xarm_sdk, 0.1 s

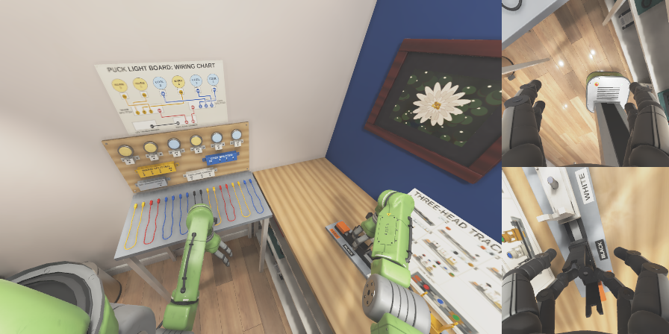R 572 -373 93, 0 0 -100, -30 96 0, 86, tips 18 -51 147, 18 51 146, -18 19 147, -18 -19 147. L 390 243 78, 0 0 -100, 0 -100 0, 126, tips 18 74 147, 18 -74 147, -18 -74 147, -18 74 147. Base. Camera 117 18 783, 77 17 -62, 22 -98 0
right.set_servo_cartesian([572.1, -372.7, 92.9, -179.8, -0.3, -162.8])
right.set_gripper_position(578)
right.move_thumb(18.5, -50.8, 146.7)
right.move_index(18.4, 50.9, 146.5)
right.move_middle(-18.4, 18.9, 147.4)
right.move_ring(-18.4, -18.6, 147.3)
left.set_servo_cartesian([390.2, 243.3, 78.1, -179.8, -0.1, -0.2])
left.set_gripper_position(850)
left.move_thumb(18.4, 74.0, 146.6)
left.move_index(18.4, -74.1, 146.5)
left.move_middle(-18.4, -74.1, 146.5)
left.move_ring(-18.4, 74.1, 146.5)
base.move(0.0, 0.0, 0.0)

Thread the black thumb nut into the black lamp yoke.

right.set_servo_cartesian([572.4, -365.0, 92.0, -179.8, -0.4, -188.8])
right.set_gripper_position(576)
right.move_thumb(18.5, -50.2, 146.8)
right.move_index(18.4, 51.0, 146.4)
right.move_middle(-18.4, 13.8, 146.5)
right.move_ring(-18.4, -13.0, 145.7)
left.set_servo_cartesian([390.6, 243.2, 78.0, -179.8, -0.1, -0.2])
base.move(0.1, 0.0, 0.0)
